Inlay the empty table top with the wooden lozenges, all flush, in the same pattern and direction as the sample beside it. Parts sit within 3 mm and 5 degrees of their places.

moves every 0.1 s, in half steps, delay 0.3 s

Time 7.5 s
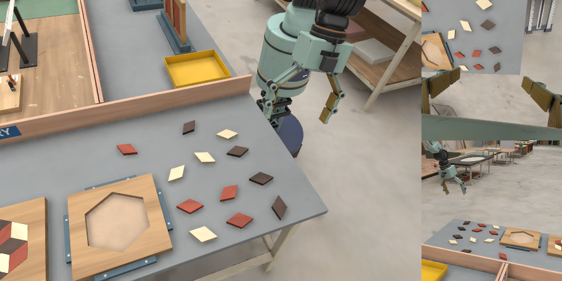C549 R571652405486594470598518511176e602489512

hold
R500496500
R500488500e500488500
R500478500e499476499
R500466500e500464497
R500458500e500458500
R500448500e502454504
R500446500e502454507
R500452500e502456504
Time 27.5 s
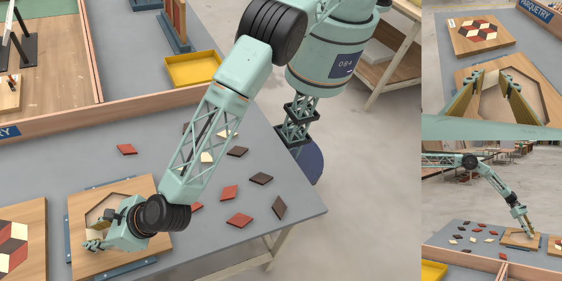C549 R424717341430570512517500598046e539581401

hold
R500500500500500500510
R500502500500500500505
hold
R500500500
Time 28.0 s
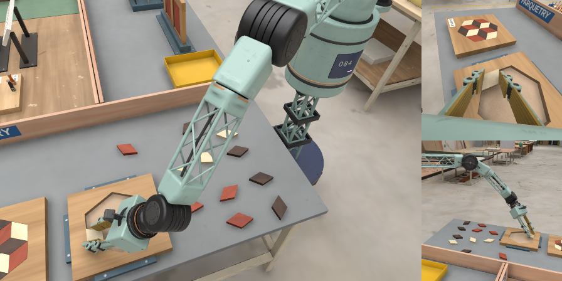C549 R424718341430570512517500599046e539582401

R504490501
R509474503
R529464513500504500519
R560468526501506501500
R588482538501510501500
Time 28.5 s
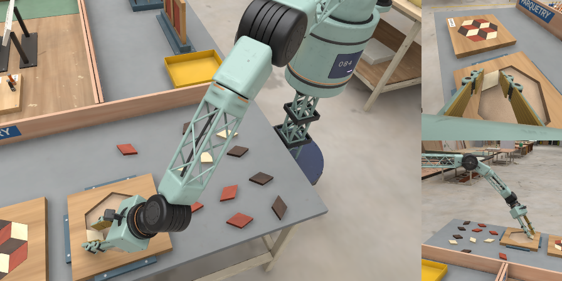C549 R424717341430570512517500599051e539581401

R599492543501512501500
R599500546503514500500
R601502547504516501500
R602504546504518501500
R601504544506520500500
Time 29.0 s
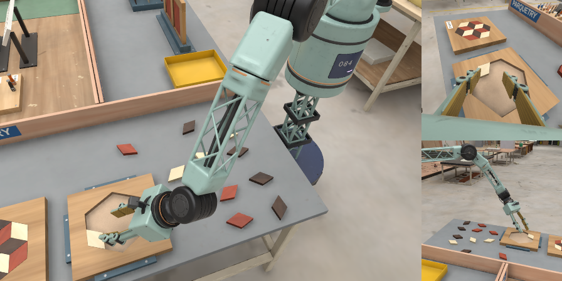C549 R441711348429569514521502598070e545563398

R602504546506518500500
R602504546506518500500
R604506544504518501500
R601508544506518500500
R592518542506514500500
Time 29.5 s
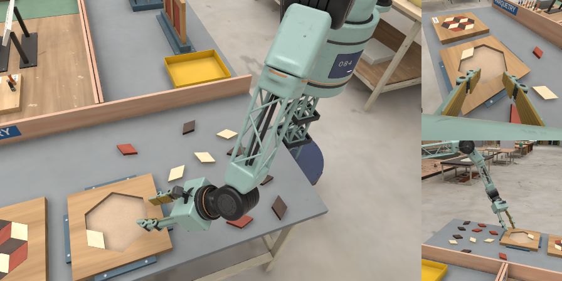C549 R467712359429567523533502595070e557553392

R578528537506512500500
R555538526504510498500
R529540513
R512532505
R501524501
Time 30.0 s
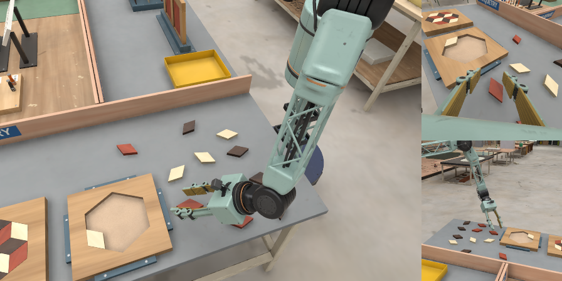C549 R491715370431565531542501591070e570551386

R500514500
hold
hold
hold
hold
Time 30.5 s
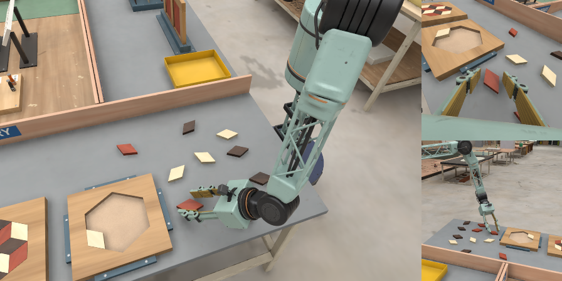C549 R495722372432565534545500589070e571558384

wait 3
R500500500500500500460
R500500500500500500460
R500500500500500500460
hold
R500500500500500500460
R500500500500500500460
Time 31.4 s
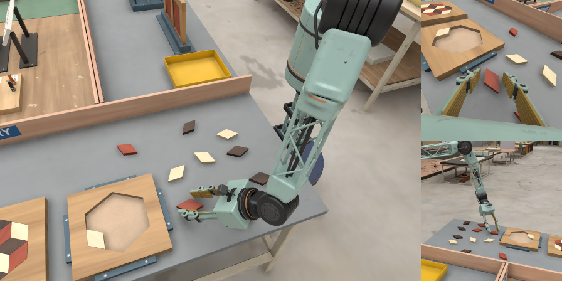C549 R495722372433566534545500589070e571558384

R500500500500500500490
R500500500500500500490
R500490500500500500490
R500470500
R492446500500492500500
R474426498500480500500
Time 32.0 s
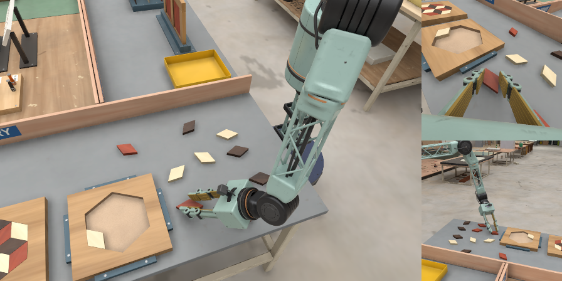C549 R495722372433566534545500589046e571558384

R452428496500470500500
R432450494501466499500
R420476489500464500500
R419494490500462500500
R423498489499460501500
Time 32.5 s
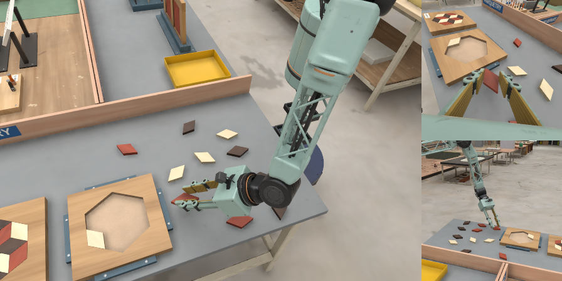C549 R492710371429565526535501594046e569543388

R425500490499460501500
R426500491497460500500
R429502491497458500500
R427502490497458500500
R427502490497458500500
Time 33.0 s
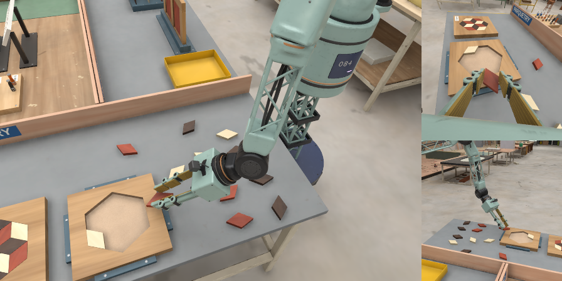C549 R470705369425566501500499600046e554537399

R426502491496458499500
R425500493496458499500
R423502492496458499500
R422500490497460497500
R422500490497460497500
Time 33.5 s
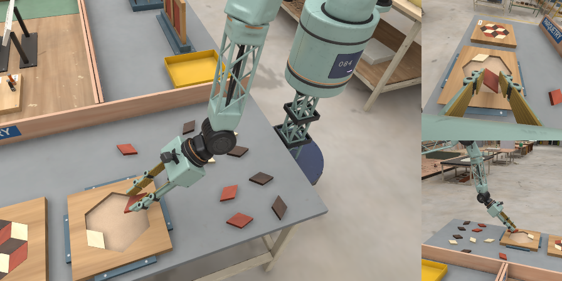C549 R451705366429566474465499594046e534537414

R420500489497462500500
R422500490497466500500
R429500491496472499500
R442500495496478499500
R457500496496486502500
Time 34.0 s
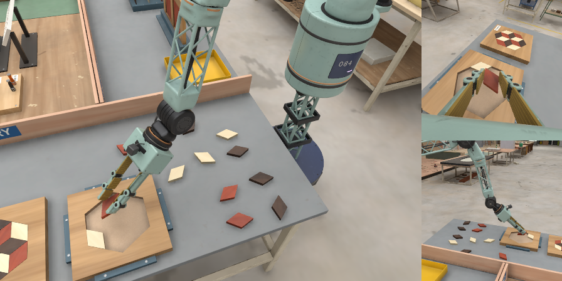C549 R431705364442566453436499577046e516540432

R472500495499492501500
hold
hold
R500500500499500501500
hold
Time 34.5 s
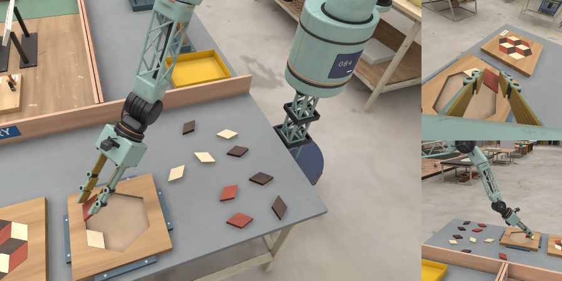C549 R418705363451566443424500565046e506546443

hold
hold
hold
hold
hold
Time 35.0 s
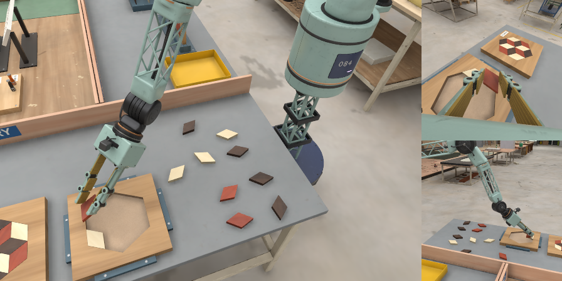C549 R417705362452566442424500564046e506547443

R500514497
R501528496
R501538496
R500534497
R500530500
R500524500
R501516501
